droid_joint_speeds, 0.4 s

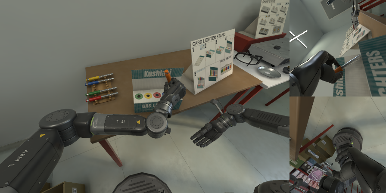R joints 36 86 -66 97 142 -73 54, 277 -315 -22, -29 95 8, 4 10 -99, 29, tips 15 25 125, 21 69 126, 4 69 125, -13 69 121, -27 72 109. L joints 74 -1 -93 104 -31 -65 24, 474 -221 167, 99 -10 -11, 4 91 -40, 6, tips 16 -33 124, 16 -61 124, 7 -45 63, -10 -43 56, -22 -42 51. Torso joints 208. Base. Camera 138 -21 490, 64 -16 -75, -21 -98 3

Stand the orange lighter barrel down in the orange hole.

[0.00, 0.00, 0.00, 0.00, 0.00, 0.00, 0.00, 0.69, 0.000, 0.000, 0.000, 0.000, 0.000, 0.000, 0.000, 0.000, 0.000, 0.000, 0.000, 0.000, 0.000, 0.000, 0.000, 0.04, -0.06, -0.02, -0.06, 0.11, 0.00, -0.13, 1.00, 0.000, 0.000, 0.000, 0.000, 0.000, 0.000, 0.000, 0.000, 0.000, 0.000, 0.000, 0.000, 0.000, 0.000, 0.000, 0.000, 0.000, 0.000, 0.000]
